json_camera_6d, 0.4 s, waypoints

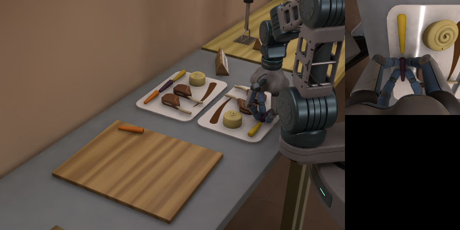R 281 -3 1415, 0 85 53, -22 -51 83, 26, tips 0 -23 158, 23 0 158, 0 22 157, -20 0 157. Base. Camera 772, -1 -85 -53
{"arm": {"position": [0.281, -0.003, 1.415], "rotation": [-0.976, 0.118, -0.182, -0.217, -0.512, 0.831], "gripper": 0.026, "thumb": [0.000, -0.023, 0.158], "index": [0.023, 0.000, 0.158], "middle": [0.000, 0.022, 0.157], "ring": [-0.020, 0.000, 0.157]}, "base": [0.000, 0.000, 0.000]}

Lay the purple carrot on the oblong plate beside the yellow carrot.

{"arm": {"position": [0.281, -0.003, 1.415], "rotation": [-0.977, 0.118, -0.180, -0.215, -0.514, 0.830], "gripper": 0.028, "thumb": [0.000, -0.024, 0.158], "index": [0.023, 0.000, 0.158], "middle": [0.000, 0.024, 0.157], "ring": [-0.021, 0.000, 0.157]}, "base": [0.000, 0.000, 0.000]}
